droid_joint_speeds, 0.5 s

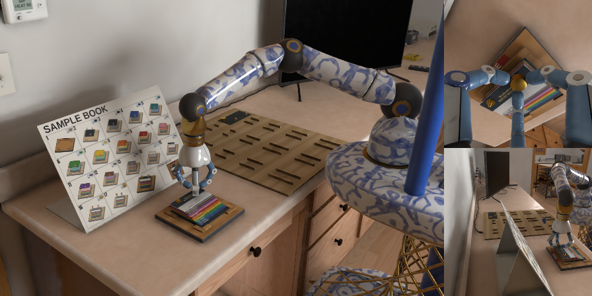R joints -21 67 56 69 -55 70 -117, 441 441 810, 0 0 -100, -97 -26 0, 27, tips 0 -21 132, 19 10 133, -18 10 132. Torso joints 480. Base. Camera -312 1235 1492, 57 -69 -45, -77 -64 1

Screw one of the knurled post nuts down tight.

[0.02, 0.03, 0.06, 0.00, -0.06, 0.03, -0.59, 0.81, 0.000, 0.000, 0.000, 0.000, 0.000, 0.000, 0.000, 0.000, 0.000, 0.000, 0.000, 0.000, 0.000]
